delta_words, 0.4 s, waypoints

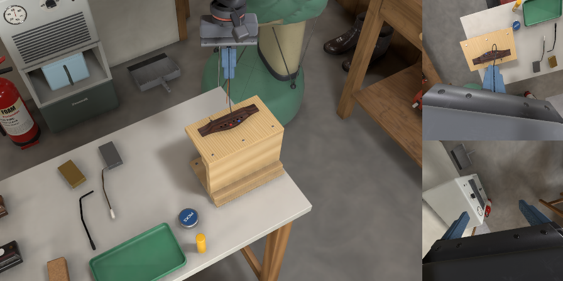R -558 728 1345, 0 100 0, 36 0 -93, 110. L 15 696 674, 0 97 -22, -100 0 -1, 0. Camera 1867, -3 81 58, 100 3 0

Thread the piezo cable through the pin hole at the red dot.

R right 0 tipaway 0 L down 5 away 22 tipnear 3 close 1
